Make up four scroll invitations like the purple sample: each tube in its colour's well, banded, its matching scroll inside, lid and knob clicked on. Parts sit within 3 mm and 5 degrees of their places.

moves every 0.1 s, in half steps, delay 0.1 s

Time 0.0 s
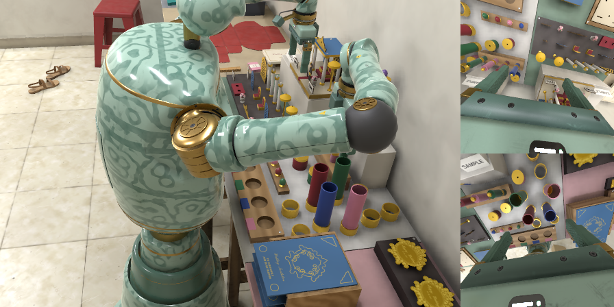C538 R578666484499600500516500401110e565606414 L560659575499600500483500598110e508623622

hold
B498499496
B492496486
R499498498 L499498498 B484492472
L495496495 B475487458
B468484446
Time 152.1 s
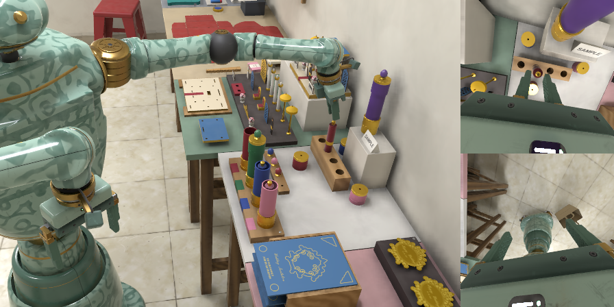C538 R442666394499600500432500426110e378606361 L588688547527596505518500402025e501638553

L502524499
L500516500
L499508502
hold
hold
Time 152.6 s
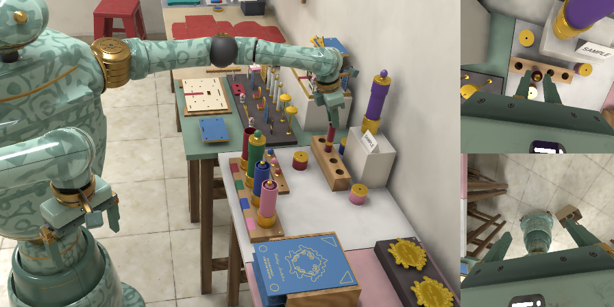C538 R442666394499600500433500426110e378606361 L589694546528596505518500402025e502639552

L498500499500500500475
hold
hold
hold
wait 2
L499472502
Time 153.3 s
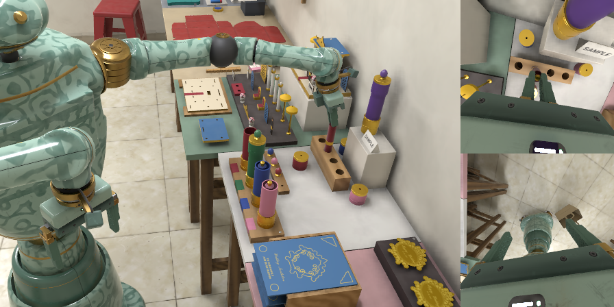C538 R442666394499600500432500426110e378606361 L589694546528596505518500402011e502640552

L498444501
L492420500
L485412496
L459424491
L431440486
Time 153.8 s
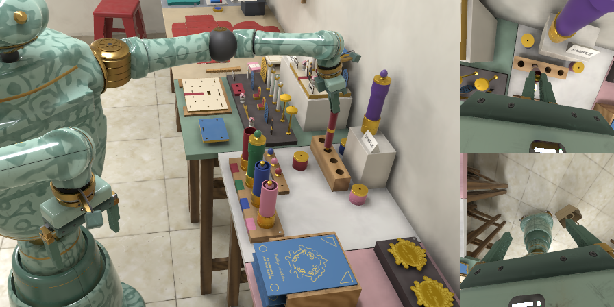C538 R442666394499600500432500426110e378606361 L587680546528596505518500402011e501635554

L407450484
L397452481
L394454478499500502500
L394456478
L392456477e458498543
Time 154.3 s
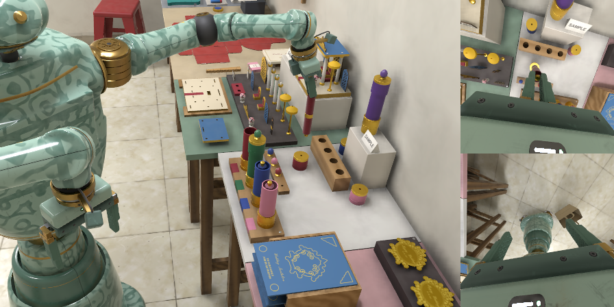C538 R442666394499600501432500426110e378606361 L565666541529595505518500402011e488632572

L392454479e462500533
L392454477e466500528
L396454479
L406460481
L419472485
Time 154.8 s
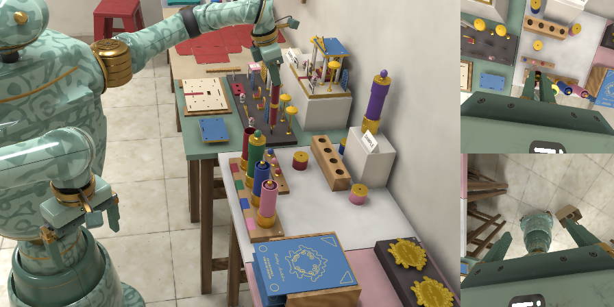C538 R442665394499600501433500426110e378607361 L537654535530595505518500402011e477631581

L439496488
L459518491499500502500
L477522494
L492514498
L498506499
